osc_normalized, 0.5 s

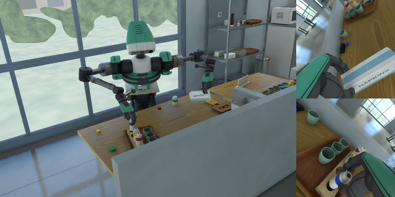R 620 -138 105, 7 3 -100, 90 42 8, 23, tips 15 28 124, 24 66 125, 7 66 125, -10 43 56, -22 42 51. L 418 437 180, 6 12 -99, -80 60 2, 38, tips 16 -20 124, 24 -73 126, 6 -73 125, -10 -43 56, -22 -42 51. Base. Camera 2165 -190 913, -92 10 -39, 13 99 -6

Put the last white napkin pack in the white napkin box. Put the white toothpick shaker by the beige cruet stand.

[0.000, 0.000, 0.000, 0.000, 0.000, 0.000, 0.82, 0.000, 0.000, 0.000, 0.000, 0.000, 0.000, 0.000, 0.000, 0.000, 0.000, 0.000, 0.000, 0.000, 0.000, 0.000, 0.066, 0.630, 0.078, 0.033, -0.019, 0.580, 0.53, 0.000, 0.000, 0.000, 0.000, 0.000, 0.000, 0.000, 0.000, 0.000, 0.000, 0.000, 0.000, 0.000, 0.000, 0.000, 0.000, 0.000, 0.000]
